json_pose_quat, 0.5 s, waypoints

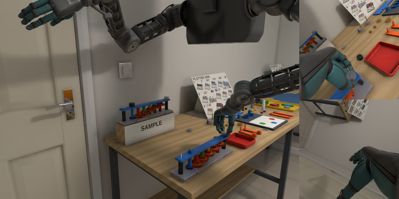R 744 -135 534, 53 -72 -44, 75 64 -15, 96, tips 15 -12 123, 21 106 124, 4 106 125, -13 107 122. L 123 128 94, -1 0 -100, 34 94 0, 23, tips 15 -27 124, 24 -66 125, 6 -65 126, -10 -40 66. Base. Camera 923 579 451, -62 -75 -23, -77 64 -2
{"right": {"position": [0.744, -0.135, 0.534], "rotation": [0.449, 0.319, 0.787, -0.277], "gripper": 0.096, "thumb": [0.015, -0.012, 0.123], "index": [0.021, 0.106, 0.124], "middle": [0.004, 0.106, 0.125], "ring": [-0.013, 0.107, 0.122]}, "left": {"position": [0.123, 0.128, 0.094], "rotation": [0.003, -0.172, -0.985, 0.000], "gripper": 0.023, "thumb": [0.015, -0.027, 0.124], "index": [0.024, -0.066, 0.125], "middle": [0.006, -0.065, 0.126], "ring": [-0.010, -0.040, 0.066]}, "base": [0.000, 0.000, 0.000]}

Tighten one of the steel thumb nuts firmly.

{"right": {"position": [0.745, -0.135, 0.534]}, "left": {"position": [0.123, 0.126, 0.093], "rotation": [-0.004, -0.462, -0.887, 0.000], "gripper": 0.006, "thumb": [0.016, -0.039, 0.121], "index": [0.023, -0.062, 0.124], "middle": [0.006, -0.059, 0.123], "ring": [-0.010, -0.040, 0.063]}}
